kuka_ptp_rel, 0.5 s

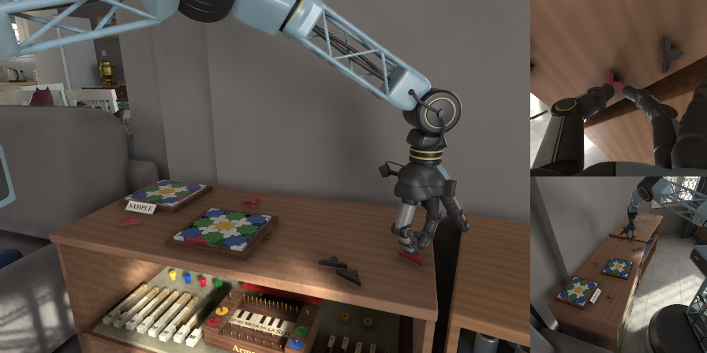R joints 47 72 -37 67 44 55 -33, 414 -766 43, 0 0 -100, 56 -83 1, 12, tips 0 -19 176, 30 123 159, 0 16 178, -30 123 159. Torso joints 510. Base. Camera -278 -477 422, 95 4 -31, 3 -100 -4

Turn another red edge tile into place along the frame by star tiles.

PTP_REL {A1 0.19, A2 0.53, A3 0.26, A4 -0.34, A5 0.04, A6 -0.32, A7 0.06}
GRIP(0.0)
SET_thumb({thumb_x 0.0, thumb_y 4.4, thumb_z 0.0})
SET_index({index_x 0.0, index_y -2.3, index_z 2.2})
SET_middle({middle_x 0.0, middle_y -8.6, middle_z -1.9})
SET_ring({ring_x 0.0, ring_y -2.3, ring_z 2.2})
